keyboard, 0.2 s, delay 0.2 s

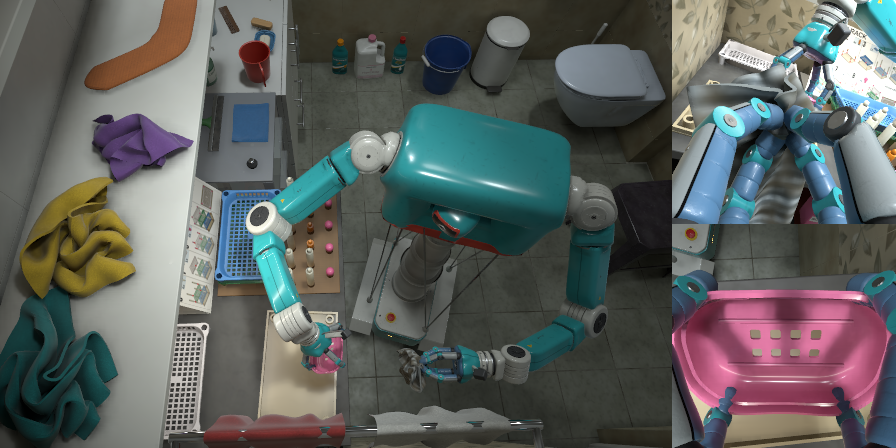R -4 1158 175, 36 92 -14, -68 16 -71, 101, tips 0 -58 122, 55 0 122, 0 56 122, -56 0 122. L 225 1068 128, -100 3 0, -2 -92 40, 2, tips 0 8 123, 9 0 122, 0 -7 120, -8 0 122. Base. Camera 1316, 1 91 42, 100 -1 0

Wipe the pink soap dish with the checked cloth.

R> a26 f31 w1 i3 e2 j6 x15 L> x2
